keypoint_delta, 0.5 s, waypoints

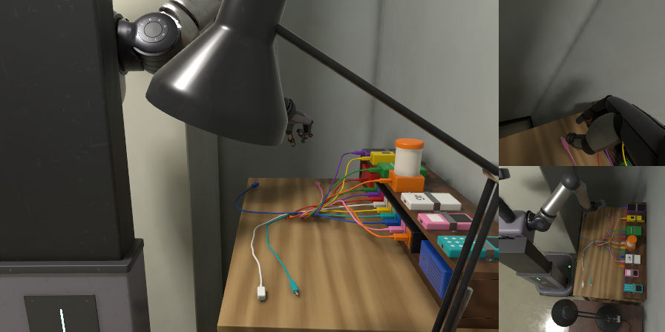R 137 256 1148, 6 95 31, 89 -19 42, 10, tips 13 23 104, 13 55 105, 5 37 62, -8 34 55. Base. Camera 392, 0 28 96, 100 1 0

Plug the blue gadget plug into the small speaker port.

R392555468532467571528476532t500500500i500500500m500500500r500500500
